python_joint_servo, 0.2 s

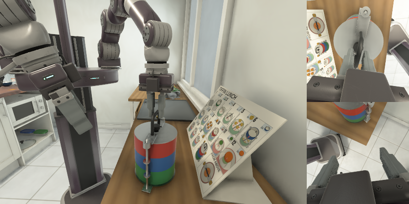R joints -5 35 23 74 29 48 -100, 537 -71 1119, 3 36 -93, 100 -9 0, 94. L joints -6 42 23 63 0 51 -49, 561 137 1087, 1 1 -100, -82 -57 -1, 22. Torso joints 877. Base. Camera 872 -117 1250, -75 59 -30, 61 79 1
right.servo_j([-0.080, 0.611, 0.405, 1.290, 0.501, 0.836, -1.739])
right.gripper.move(0.094)
left.servo_j([-0.106, 0.734, 0.408, 1.095, -0.008, 0.896, -0.859])
left.gripper.move(0.022)
torso.move(0.877)
base.move(0.000, 0.000, 0.000)

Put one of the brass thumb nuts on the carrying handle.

right.servo_j([-0.080, 0.609, 0.406, 1.292, 0.501, 0.835, -1.739])
left.servo_j([-0.087, 0.678, 0.377, 1.112, -0.007, 0.967, -0.861])
